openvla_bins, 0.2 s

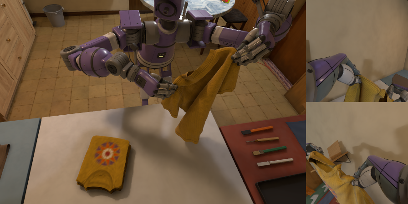R 73 -53 675, 89 16 44, 24 65 -72, 0, tips 18 39 125, 23 51 126, 8 49 126, -12 47 122. L 255 -140 563, -73 60 34, -2 -51 86, 0, tips 16 -40 125, 22 -52 126, 6 -48 126, -12 -47 122. Base. Camera 1695, 5 -62 -79

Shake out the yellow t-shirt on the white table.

121 124 111 119 119 135 0 128 128 128 128 128 128 128 128 128 128 128 128 133 129 128 129 128 126 0 128 128 128 128 128 128 128 128 128 128 128 128 128 128 128
